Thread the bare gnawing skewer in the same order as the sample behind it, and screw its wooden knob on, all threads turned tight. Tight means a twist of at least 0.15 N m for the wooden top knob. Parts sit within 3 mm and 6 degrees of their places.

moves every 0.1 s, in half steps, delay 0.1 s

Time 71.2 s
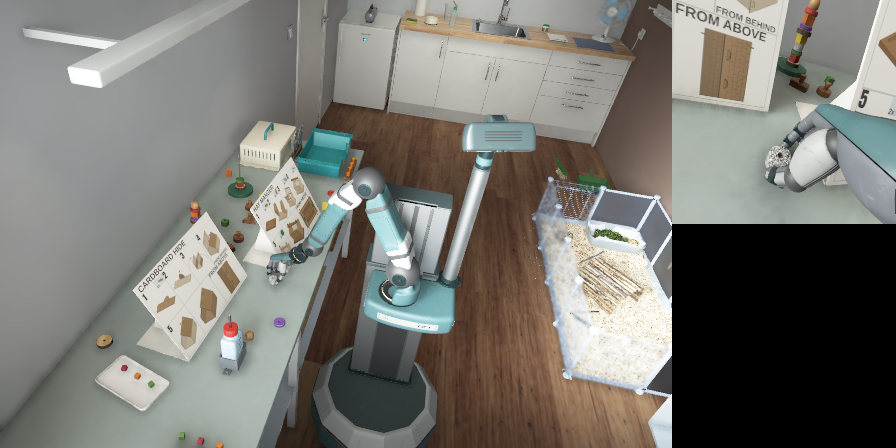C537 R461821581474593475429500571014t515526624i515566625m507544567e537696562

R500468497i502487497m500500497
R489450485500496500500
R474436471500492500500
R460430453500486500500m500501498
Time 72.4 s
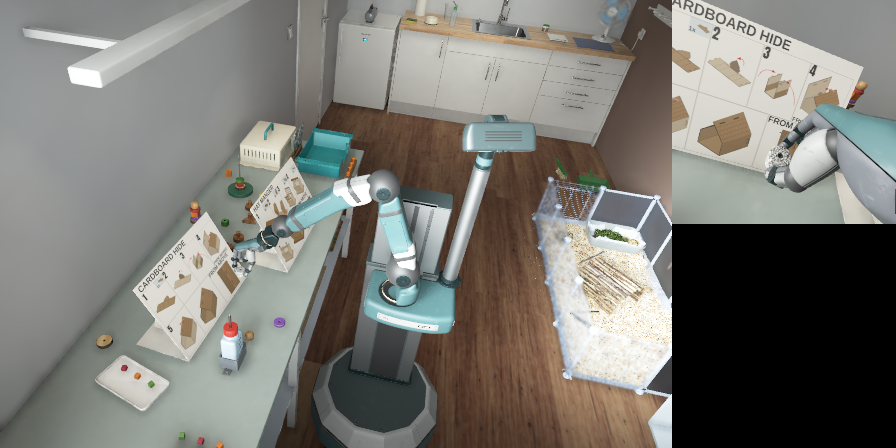C537 R433784549483594469412500547015t515526624i515566625m507545563e545692550

R440440426499486502500
R440440426499486502500
R440440426500488500500
R440440426500488500500
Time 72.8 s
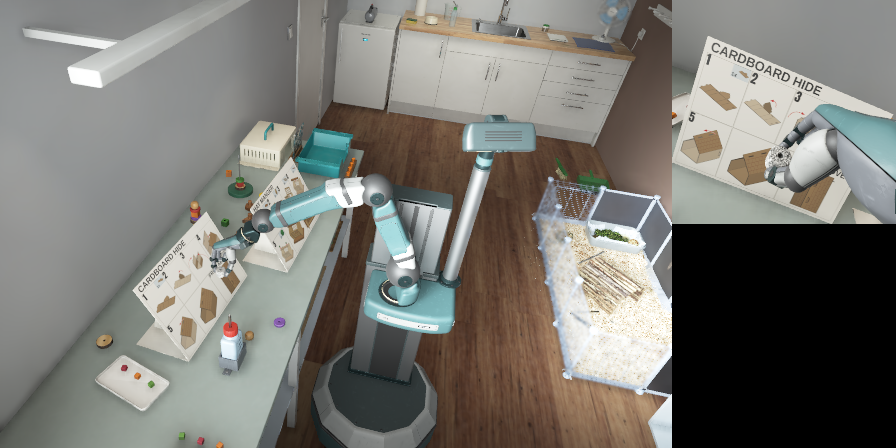C537 R420771533487594467408500538015t515526624i515566625m507545563e539695547

R440440426499488502500
R440440426499490502500
R442442427499490502500
R444444431499490502500
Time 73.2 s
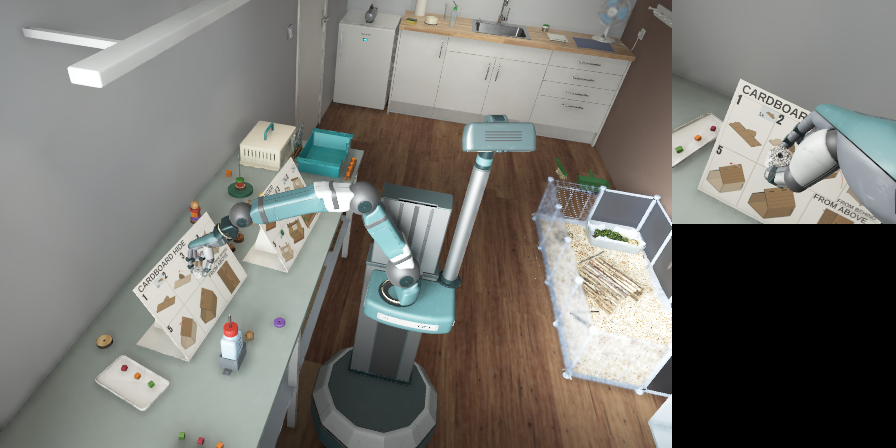C537 R407758518489593466405500530015t515526624i515566625m507545563e528700542

R447448437499492502500
R461460452499494502500
R475472467499496502500
R487486483
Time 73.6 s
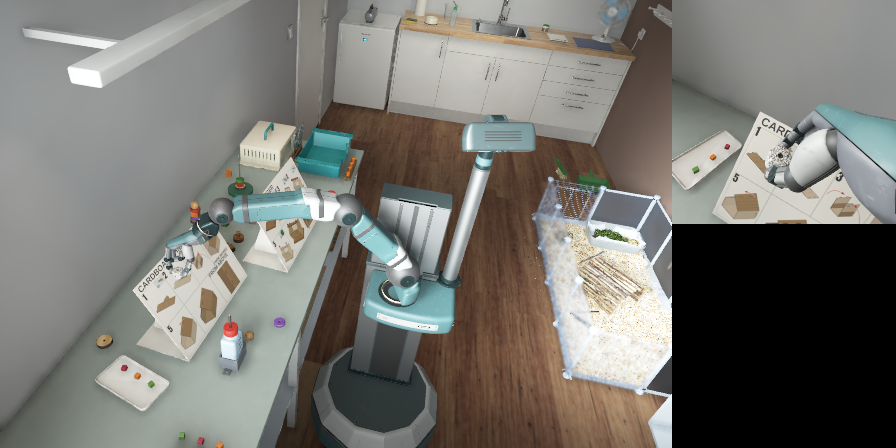C537 R398749507491593465403500525015t515526624i515566625m507545563e519708538

hold
hold
R501498498
B501500499
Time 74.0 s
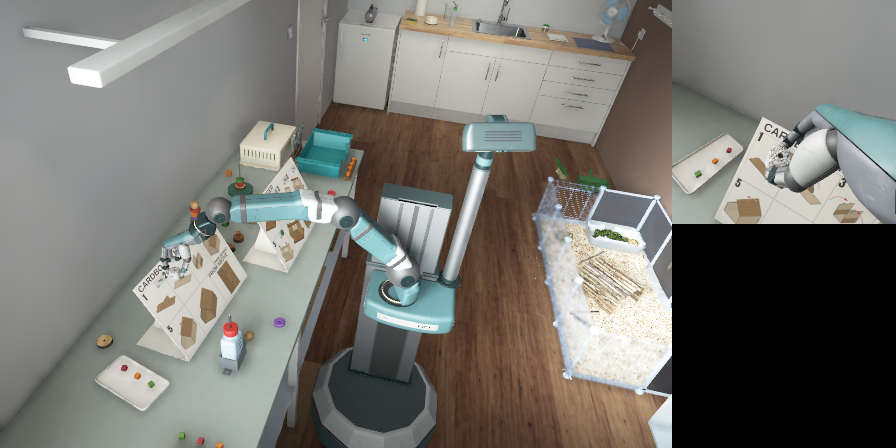C537 R398749507491593465403500525015t515526624i515566625m507545563e518709538

B501500493
B500500486
B500500485
B499500493
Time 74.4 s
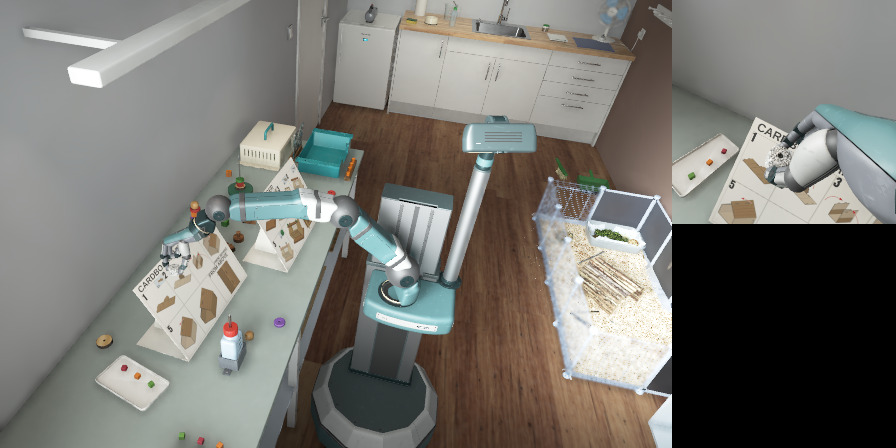C537 R396749512490593465404500528015t515526624i515566625m507545563e517709539

B494500499
B486500501
B478500501
B470500501
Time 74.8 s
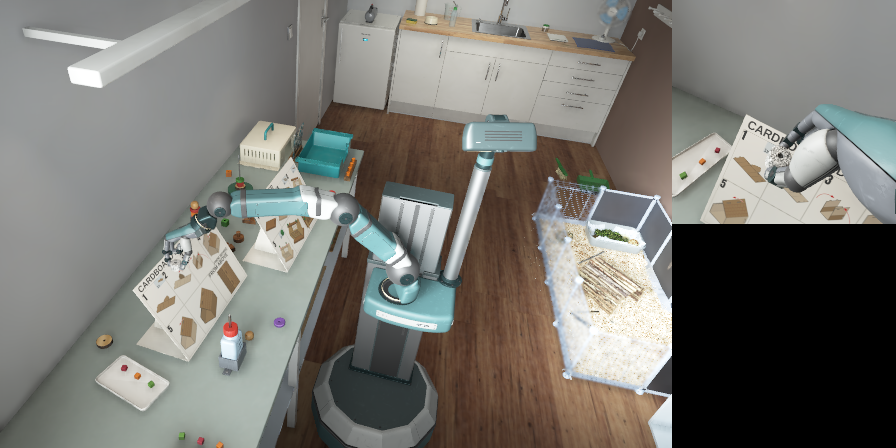C537 R397749518489593465404500529015t515526624i515566625m507545563e519709545

B463500500
B456500500
B450500500
B445500500
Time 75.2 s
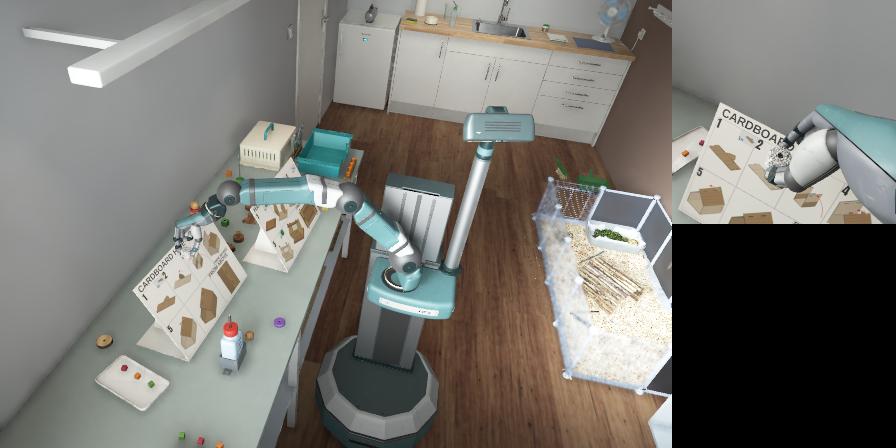C537 R402749536490593465404500528015t515526624i515566625m507545563e523709563

B441500500
B437500501
B433500501
B431500500
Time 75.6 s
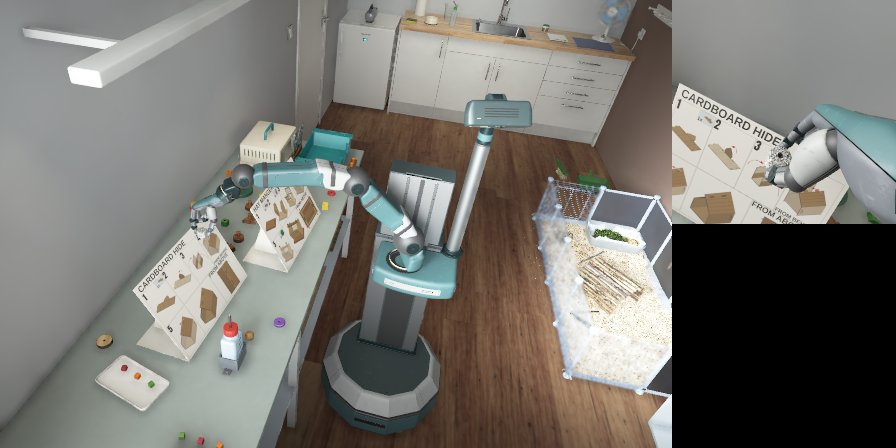C537 R408749562490593465404500528015t515526624i515566625m507545563e530709590

B430500500
B430500500
B430500500
B432500500
